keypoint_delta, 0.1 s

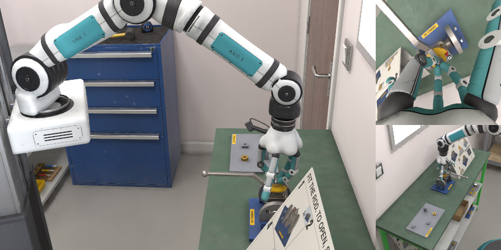R 203 643 972, -5 100 0, 99 5 -12, 7, tips 0 -12 146, 113 -37 129, 7 9 146, -7 9 146, -111 -36 131. Camera 1640, -2 44 90, 100 5 0

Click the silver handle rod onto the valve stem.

R499515500477498504514501499t500500501i500500500m500516506r500515505l499499499
